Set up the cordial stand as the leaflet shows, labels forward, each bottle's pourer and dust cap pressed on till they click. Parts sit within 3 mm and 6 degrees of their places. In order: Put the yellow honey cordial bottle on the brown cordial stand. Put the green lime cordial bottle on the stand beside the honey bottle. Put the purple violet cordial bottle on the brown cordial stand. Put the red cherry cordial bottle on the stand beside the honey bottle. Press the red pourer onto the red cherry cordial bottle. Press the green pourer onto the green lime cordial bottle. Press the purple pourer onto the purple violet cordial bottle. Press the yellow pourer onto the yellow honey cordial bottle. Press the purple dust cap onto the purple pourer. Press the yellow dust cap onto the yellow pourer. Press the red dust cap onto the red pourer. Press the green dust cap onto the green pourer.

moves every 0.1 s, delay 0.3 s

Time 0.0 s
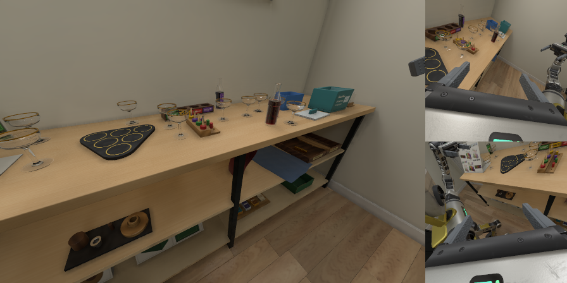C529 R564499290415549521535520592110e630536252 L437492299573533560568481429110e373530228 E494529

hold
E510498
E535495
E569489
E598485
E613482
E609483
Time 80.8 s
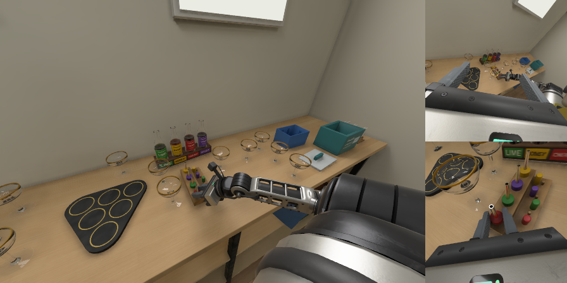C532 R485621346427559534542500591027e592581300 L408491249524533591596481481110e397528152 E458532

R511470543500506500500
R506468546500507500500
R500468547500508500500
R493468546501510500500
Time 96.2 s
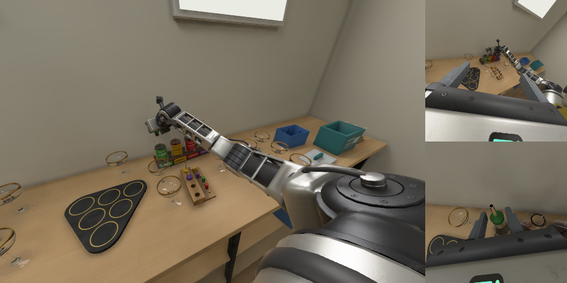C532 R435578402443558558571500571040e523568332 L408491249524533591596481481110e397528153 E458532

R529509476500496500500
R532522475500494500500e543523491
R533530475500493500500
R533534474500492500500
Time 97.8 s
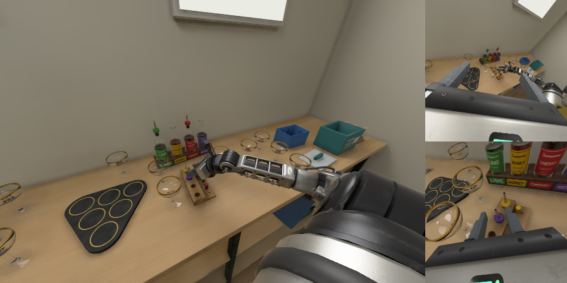C532 R479611366429557542551500586040e583578314 L408491249524533591596481481110e397528153 E458532

hold
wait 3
R495508503
R491516506
R490519506
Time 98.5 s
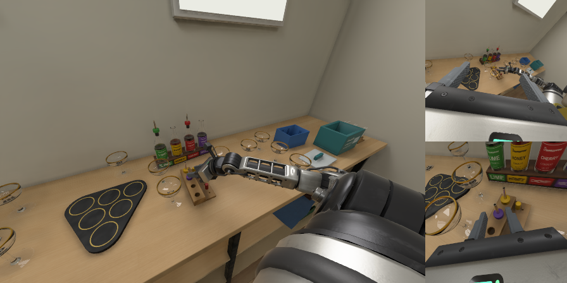C532 R480612366429557541550500587040e585577313 L408491249524533591596481481110e397528153 E458532

R491517505
R492514504
R493512504
R496507502
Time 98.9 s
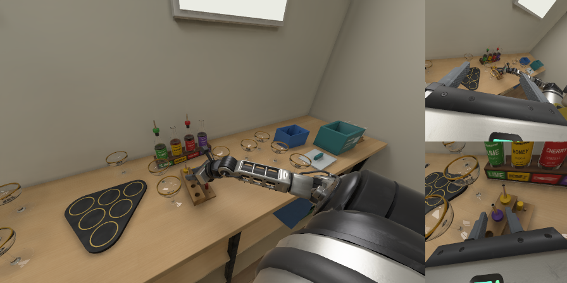C532 R477618368429557541550501587040e581580313 L408491249524533591596481481110e397528152 E458532

hold
hold
R500500500501500499460
hold
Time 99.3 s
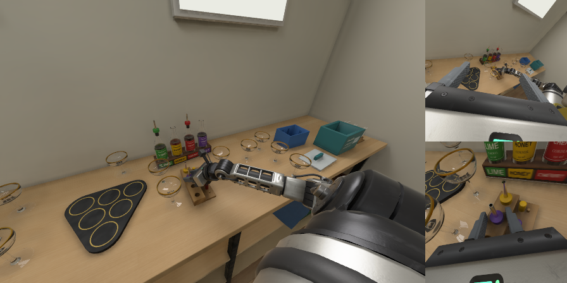C532 R474622369429557541550500587040e577584313 L408491249524533591596481481110e397528152 E458532

R500500500500500500500
hold
hold
hold
R500488500
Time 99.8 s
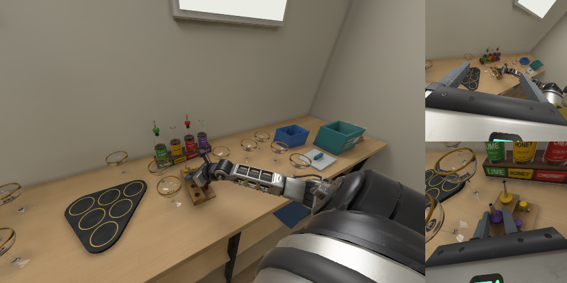C532 R474622369429557541550500587027e577584313 L408491249524533591596481481110e397528153 E458532

R501476502500501500500e505489507
R505468511500503500500
R509466522500506500500
R512464533500510500500
R515463540500513500500
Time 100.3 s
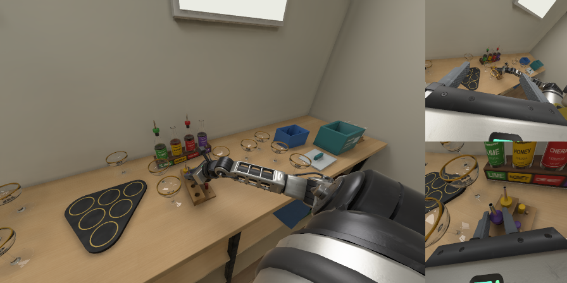C532 R475617369429557542550500586027e578582314 L408491249524533591596481481110e397528153 E458532

R515463543500515500500
R514463543500516500500
R514463544500517500500
R514462544500517500500
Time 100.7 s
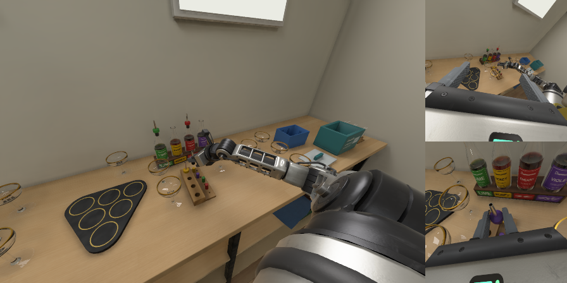C532 R479604380434557549560500580027e578577319 L408491249524533591596481481110e397528152 E458532

R513463543501516500500
R512465541501515500500
R510469536500512500500
R509474530500510500500
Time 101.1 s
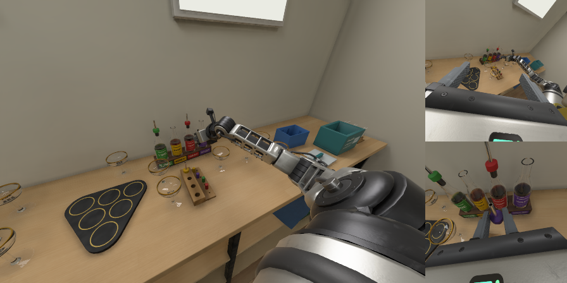C532 R486586401450557565579500561027e570574325 L408491249524533591596481481110e397528152 E458532

R508479523501507500500
R505485516501504500500
R503492509500502500500
hold
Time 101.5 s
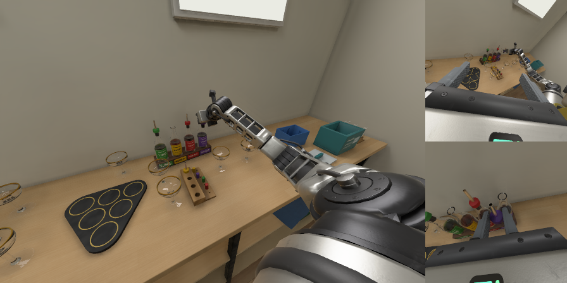C532 R491572417463557573589500546027e560569332 L408491249524533591596481481110e397528152 E458532

hold
hold
hold
hold
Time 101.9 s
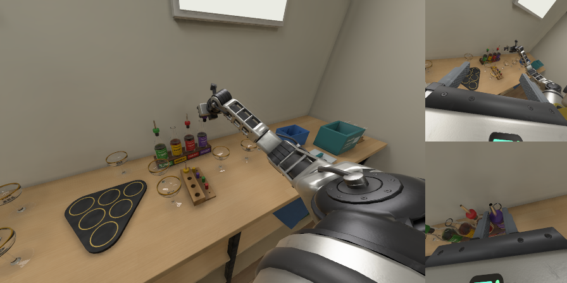C532 R492568421465557575591500542027e557567333 L408491249524533591596481481110e397528152 E458532

hold
R495501511
R490502522
R488502526
R488503523
R492505516
R496507508
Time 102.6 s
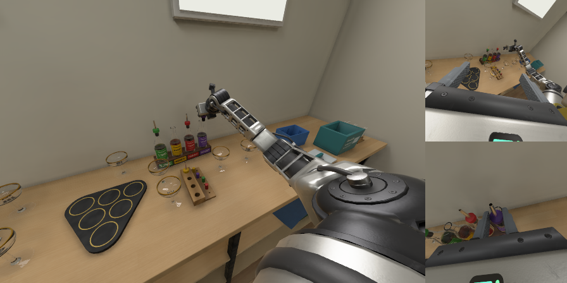C532 R491568425465557574591500542027e552566335 L408491249524533591596481481110e397528153 E458532

R499509503
R500512501
R500517500
R500520500
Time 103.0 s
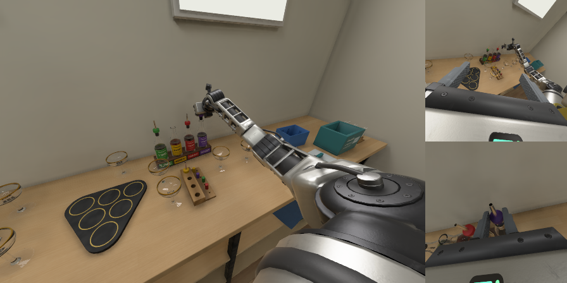C532 R487571433465557574591500542027e545563337 L408491249524533591596481481110e397528152 E458532

R500520500
R500517500
R500518500
R500517501
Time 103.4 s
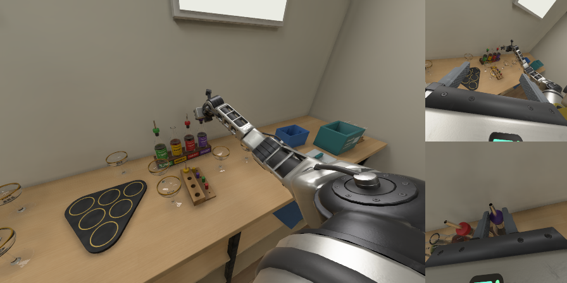C532 R487577433465557575591500542027e546566336 L408491249524533591596481481110e397528152 E458532

R500510501
R500504500
R500499501
R500494500
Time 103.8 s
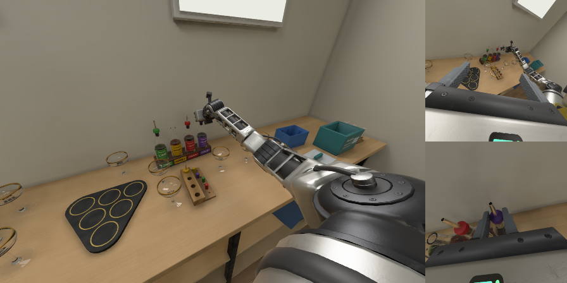C532 R486578434464554576591500542027e546567336 L408491249524533591596481481110e397528153 E458532

R500493500
hold
hold
hold
